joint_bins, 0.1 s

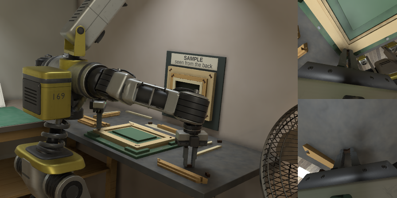R joints 62 83 -78 122 79 -79 -16, 331 -348 878, 0 0 -100, 83 -56 0, 19. L joints 93 44 -105 140 -98 80 53, 264 133 916, 0 0 -100, -69 -73 0, 7. Torso joints 415. Base. Camera -638 -1091 1339, 69 70 -19, 72 -69 7

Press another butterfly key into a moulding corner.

132 130 132 130 133 122 128 0 126 128 126 127 124 127 128 20 128 128 128 128
